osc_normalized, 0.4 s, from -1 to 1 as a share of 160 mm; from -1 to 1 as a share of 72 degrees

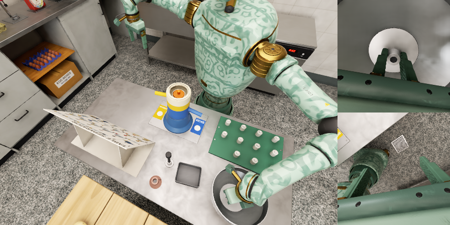R 418 -301 275, -1 0 -100, 26 -97 -1, 103. L 412 551 36, 0 0 -100, -95 30 0, 25. Base. Camera 656 502 758, -25 -51 -82, -87 49 -4

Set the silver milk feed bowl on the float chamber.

[0.000, 0.000, 0.000, 0.000, 0.000, 0.000, -0.87, -0.007, -0.308, 0.446, 0.000, 0.000, 0.000, 1.00, 0.000, 0.000, 0.000]
